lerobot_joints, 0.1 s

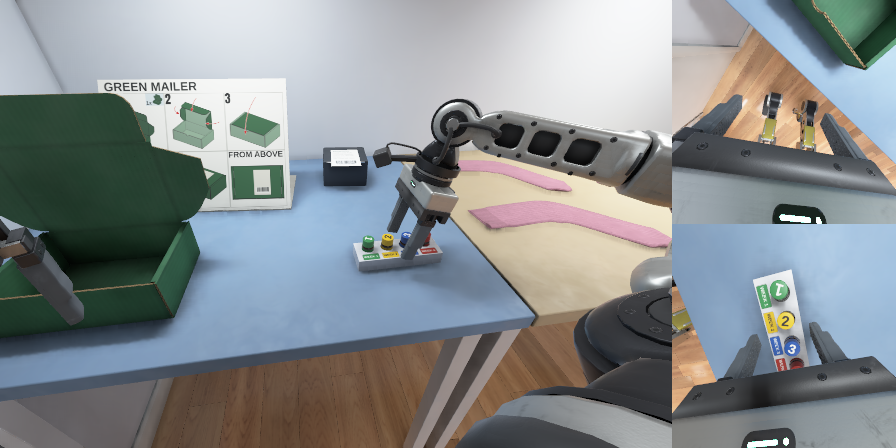R joints 53 92 -47 115 -77 83 -39, 358 -376 46, 12 23 -96, 89 -46 0, 69. L joints 155 13 -146 107 153 -61 42, 387 113 142, 0 0 -100, 0 -100 0, 110. Torso joints 300. Base. Head -36 35. Camera 111 -52 351, 66 -48 -57, -59 -81 0
{"right_j1.pos": 53.2, "right_j2.pos": 91.7, "right_j3.pos": -47.3, "right_j4.pos": 114.6, "right_j5.pos": -76.8, "right_j6.pos": 83.2, "right_j7.pos": -39.4, "right_grip.pos": 62, "left_j1.pos": 155.5, "left_j2.pos": 13.3, "left_j3.pos": -146.3, "left_j4.pos": 107.1, "left_j5.pos": 152.6, "left_j6.pos": -61.3, "left_j7.pos": 41.8, "left_grip.pos": 100, "t1.pos": 300.4, "forward.pos": 0.0, "left.pos": 0.0, "turn_left.pos": 0.0, "pan.pos": -35.9, "tilt.pos": 34.9}

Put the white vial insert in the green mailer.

{"right_j1.pos": 50.6, "right_j2.pos": 92.3, "right_j3.pos": -49.7, "right_j4.pos": 115.1, "right_j5.pos": -78.4, "right_j6.pos": 78.5, "right_j7.pos": -40.3, "right_grip.pos": 62, "left_j1.pos": 155.5, "left_j2.pos": 13.3, "left_j3.pos": -146.3, "left_j4.pos": 107.2, "left_j5.pos": 152.6, "left_j6.pos": -61.3, "left_j7.pos": 41.8, "left_grip.pos": 100, "t1.pos": 300.4, "forward.pos": 0.0, "left.pos": 0.0, "turn_left.pos": 0.0, "pan.pos": -35.9, "tilt.pos": 34.9}
